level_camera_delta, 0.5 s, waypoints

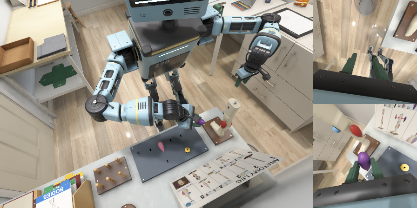R 132 744 393, 65 76 10, -23 32 -92, 31. L 397 730 614, -4 99 9, -92 0 -40, 45. Base. Camera 907, -9 82 57, 99 11 0

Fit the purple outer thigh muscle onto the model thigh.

R539440504481461449469 L500500500 B500500500
